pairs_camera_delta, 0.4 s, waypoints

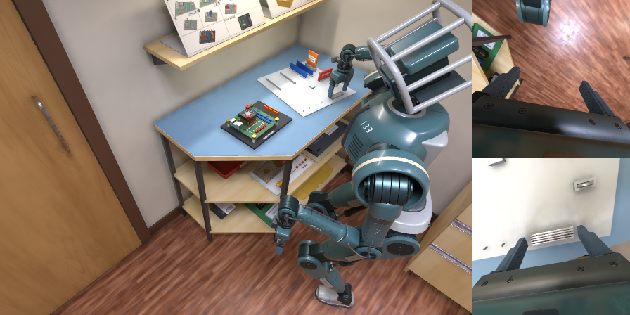R 508 -329 1477, 2 68 73, 84 -40 36, 92. L 174 305 1117, 2 68 73, -31 70 -65, 110. Base. Camera 1697, -2 -68 -73

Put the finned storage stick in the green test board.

R: position x=+1 y=+7 z=+7 rotation rx=+0.0 ry=+0.0 rz=+0.0 | L: position x=+0 y=+0 z=+0
